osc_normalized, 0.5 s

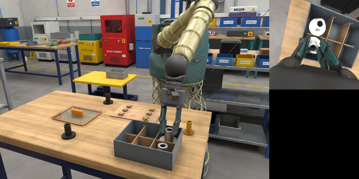R 870 -560 966, 25 -22 -94, -66 -75 0, 31. Base. Camera 1485 -887 1362, -90 29 -33, 31 95 -2

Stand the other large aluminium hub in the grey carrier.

[-0.003, -0.002, -0.118, 0.000, 0.000, 0.000, 1.00, 0.000, 0.000, 0.000]
